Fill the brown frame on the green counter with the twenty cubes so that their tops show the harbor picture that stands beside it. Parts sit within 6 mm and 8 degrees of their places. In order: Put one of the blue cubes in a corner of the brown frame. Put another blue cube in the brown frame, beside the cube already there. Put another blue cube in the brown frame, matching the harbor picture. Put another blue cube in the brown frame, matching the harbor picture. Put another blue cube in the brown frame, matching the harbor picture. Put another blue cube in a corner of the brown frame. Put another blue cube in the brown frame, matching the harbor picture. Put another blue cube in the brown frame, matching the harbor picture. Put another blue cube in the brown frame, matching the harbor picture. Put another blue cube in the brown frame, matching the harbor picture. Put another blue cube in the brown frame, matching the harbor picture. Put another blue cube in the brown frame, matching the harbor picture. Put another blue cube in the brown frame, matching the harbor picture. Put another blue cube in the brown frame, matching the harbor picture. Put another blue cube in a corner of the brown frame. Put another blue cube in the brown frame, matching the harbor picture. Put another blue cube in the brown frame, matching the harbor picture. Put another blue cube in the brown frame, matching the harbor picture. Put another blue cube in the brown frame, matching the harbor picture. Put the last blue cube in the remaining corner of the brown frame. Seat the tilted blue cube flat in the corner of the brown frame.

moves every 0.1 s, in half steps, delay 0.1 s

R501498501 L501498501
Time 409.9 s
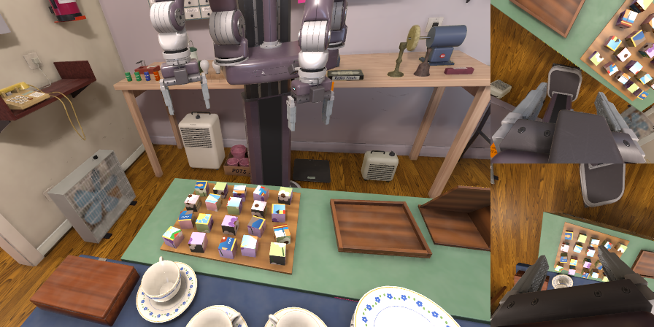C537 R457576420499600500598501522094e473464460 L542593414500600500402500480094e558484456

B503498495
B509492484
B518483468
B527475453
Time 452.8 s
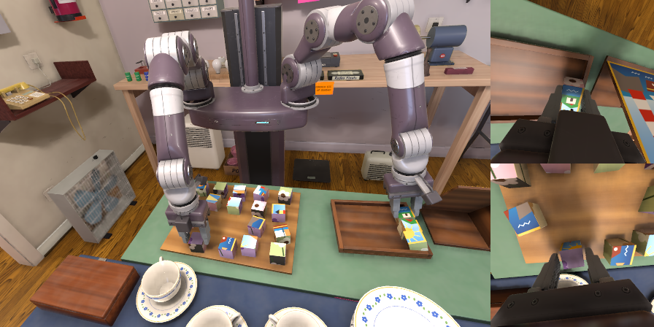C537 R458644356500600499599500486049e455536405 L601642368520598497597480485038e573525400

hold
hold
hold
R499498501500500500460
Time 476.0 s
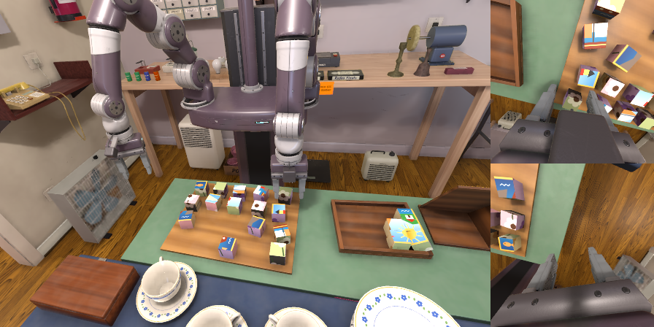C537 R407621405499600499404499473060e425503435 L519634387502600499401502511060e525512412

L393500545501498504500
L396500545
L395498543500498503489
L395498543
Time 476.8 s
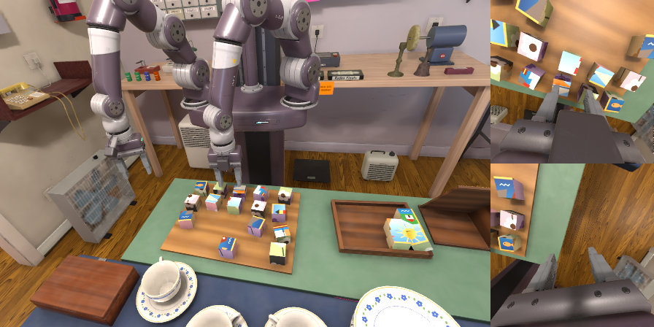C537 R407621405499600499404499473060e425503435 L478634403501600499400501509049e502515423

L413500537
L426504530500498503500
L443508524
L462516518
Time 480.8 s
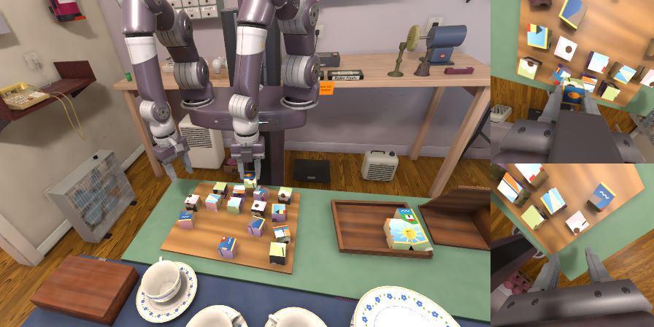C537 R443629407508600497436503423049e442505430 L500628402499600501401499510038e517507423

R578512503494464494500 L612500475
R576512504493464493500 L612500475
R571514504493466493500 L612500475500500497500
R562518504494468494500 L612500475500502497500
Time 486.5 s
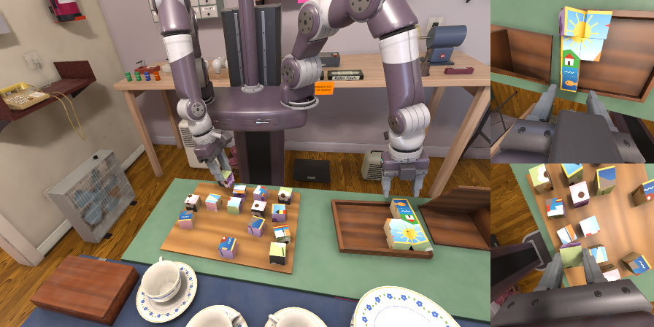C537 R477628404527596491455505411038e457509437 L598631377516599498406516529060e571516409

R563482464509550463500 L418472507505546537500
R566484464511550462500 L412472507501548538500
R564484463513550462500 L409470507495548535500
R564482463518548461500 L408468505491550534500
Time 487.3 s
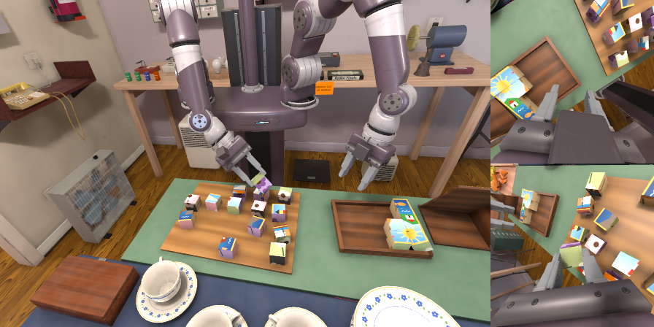C537 R505621389562575478423553465038e461516433 L563619379472596499447486584051e563506415

R550486471522532465500 L407464507478548529500
R541488477517524472500 L409468507475546529500
R533490482512516480500 L412472507474544528500
R519492490506508489500 L421482507476538524500
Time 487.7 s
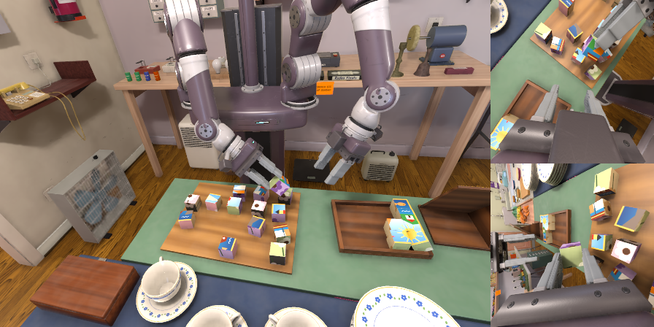C537 R516618382573563474434574492038e464521428 L544613380452588498482493598051e558504417

L433492506478530521500
R500498503 L446504505483522517500
L463512502488514511500
L480510502
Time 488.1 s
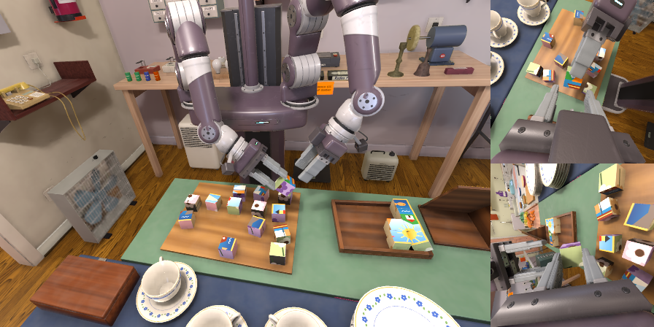C537 R519618381575560473437578496038e465522428 L530611381440580497505507600051e555506417

hold
hold
hold
hold
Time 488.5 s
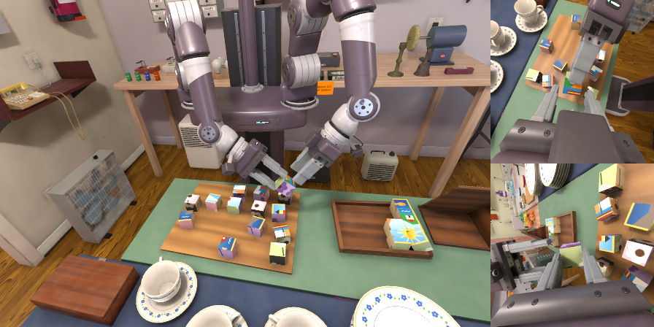C537 R519618381575560473437578496038e465522428 L528612381438578497507509599051e555507416

hold
L496498501
hold
hold
hold
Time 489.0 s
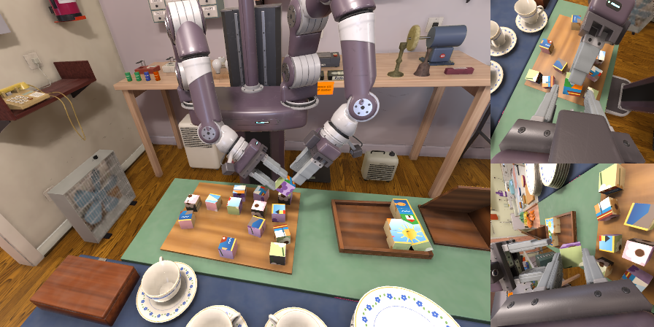C537 R519618381575560473437578496038e465522428 L527612381438578497507509599051e555507416

L489508503
L480518502
L479522501
L482520501
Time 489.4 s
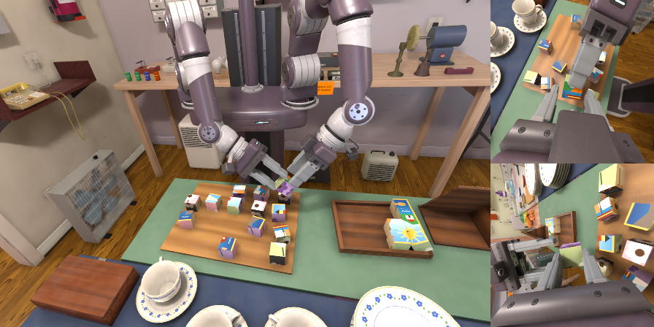C537 R519618381575560473437578496038e465522428 L525615381438578497507509599051e554509414

L489512503499500501500
hold
L499498501
L499498501500500500460
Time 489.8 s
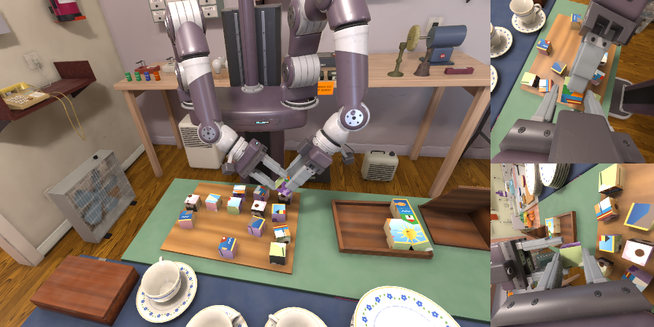C537 R519618381575560473437578496038e465522428 L523617381437578497507510599051e553511413

L499498501500500500460
L499498501500500500460
L499498501500500500490
L499498501500500500490
L499498501500500500490
hold
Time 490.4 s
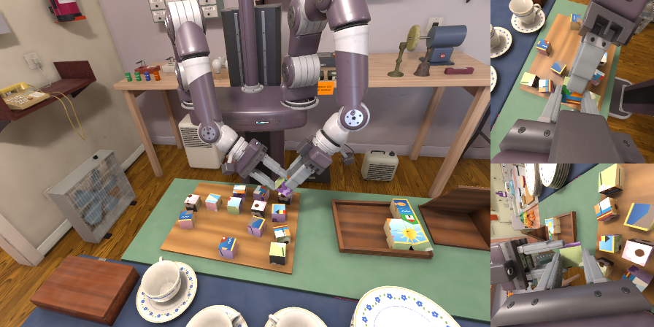C537 R519618381575560472437578497038e465522428 L523617381437578498508509599038e553511412

hold
hold
hold
R500498503500500500511
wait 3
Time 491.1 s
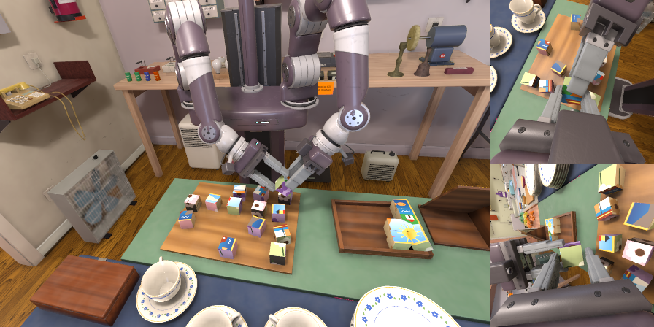C537 R519618381575560472437577497049e465522428 L523617381437578498507509599038e553511412

R491494506
R480484508
R462476515500500503511 L507492502501498499500
R440472524501500507500 L520484500504494496500
R420480535505500514500 L534486501509486489500
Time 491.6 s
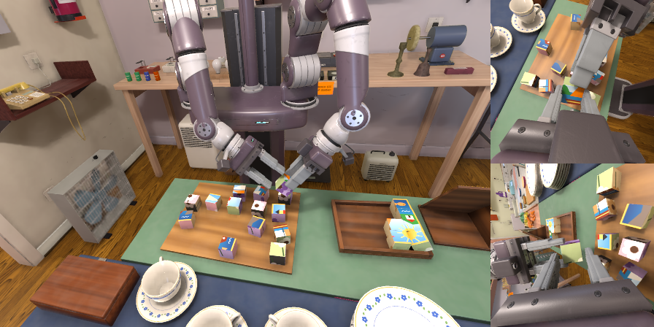C537 R515615382575561472436577497059e463519430 L524617381438578498507509599038e553510413

R403496544508500523500 L544496497514478483500
R396508548511500528500 L555508491522468479500
R392514549512498530500 L567516488523462475500
R390514550514498531500 L575518489523456472500
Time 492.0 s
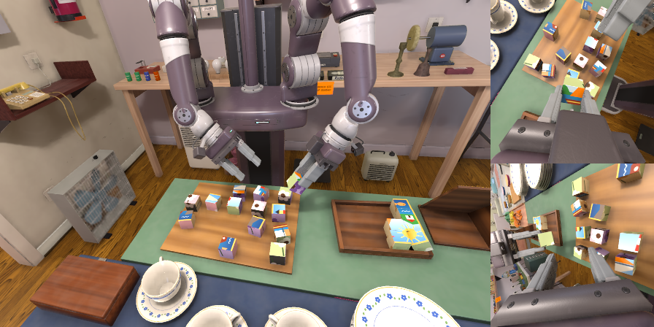C537 R496613390565572475426567501060e454510436 L533616380446584497492498600038e555508414

R390514550514500531500 L578518489523452469500
R390512550512500533500 L579518487520450469500
R387512550512500533500 L581516486518448469500
R387512550512500533500 L579516487515448469500
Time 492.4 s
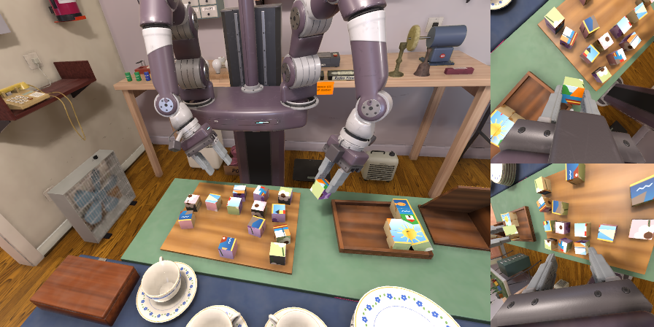C537 R473616400548586482413549505060e447504440 L549620377465594497458488590038e558507413

R387514550512500533500 L579516487510448468500
R387512550512500533500 L581516486508448468500
R390510550514500531500 L579514487506446469500
R394510549514500531500 L581514489503446469500
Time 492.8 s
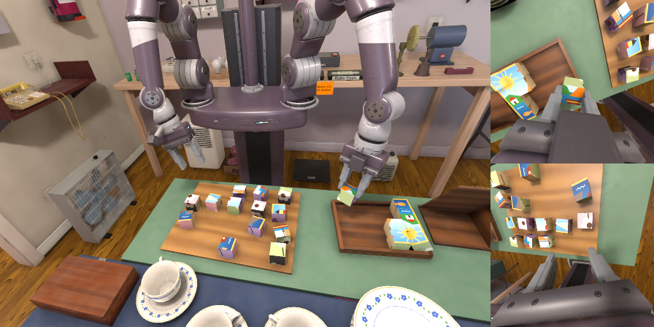C537 R446619411525596490404526509060e439499443 L568624373490599496423494563038e561509409

R402510545512500530500 L579514487501446469500
R413508540509500527500 L574514487496450470500
R427508534508500523500 L565514490493456473500
R442506529507498519500 L551516492493464479500
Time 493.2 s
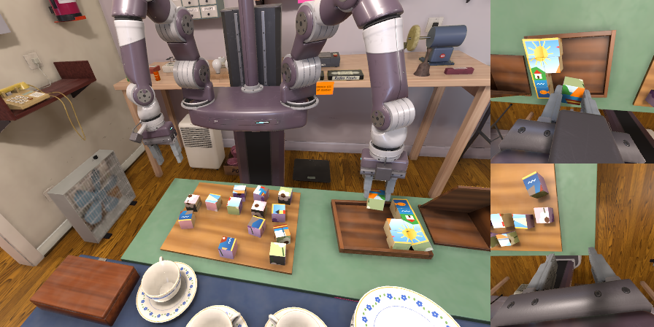C537 R427620419507600496401507510060e433498443 L584628370512599496406512531038e563512406

R452504522504498513500 L535520496496474484500
R466502516504500507500 L520518498497486491500
L507508502499494496500
hold
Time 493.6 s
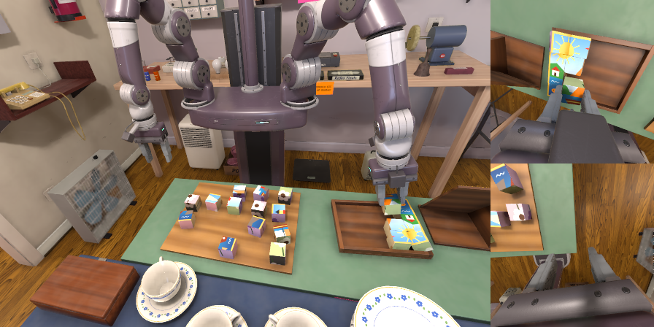C537 R418621423500600500400500510060e430498443 L590631369521598497403521515038e564516405

hold
hold
L499518501
L499536501
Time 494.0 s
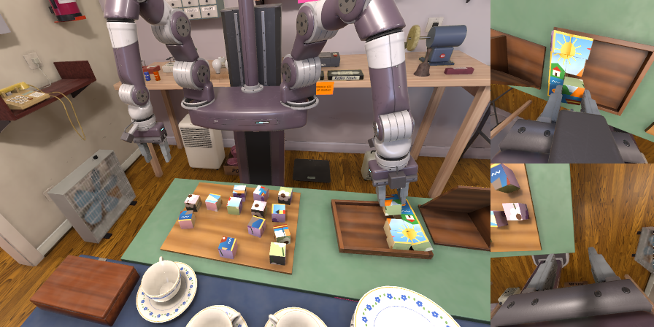C537 R418621423500600500400500510060e430498443 L590631370522598497404522515038e564516405

L500544503
L501540501
L506530500
L509516497
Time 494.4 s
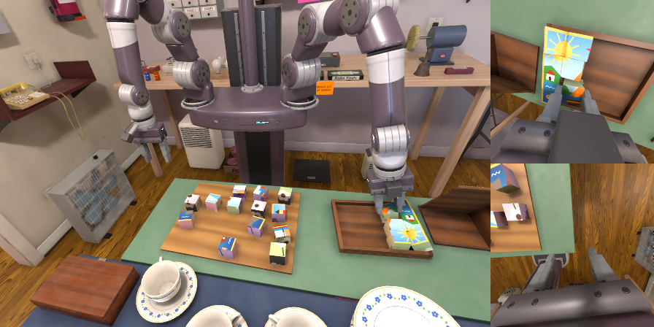C537 R418621423500600500400500510060e430498443 L590640369521598497403522515038e566523401

L506508497
L500504500
hold
hold
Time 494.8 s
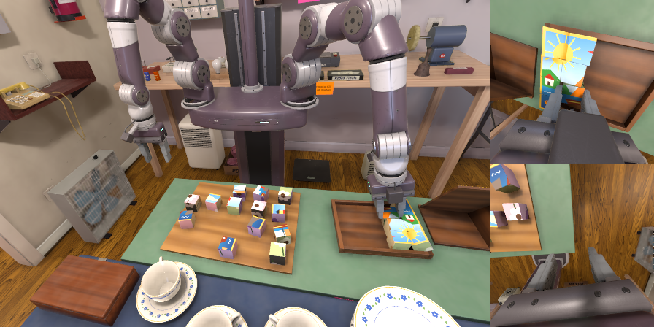C537 R418621423500600500400500510060e430498443 L591643369521598497403522515038e567525400

hold
L499500501500500500522
hold
hold
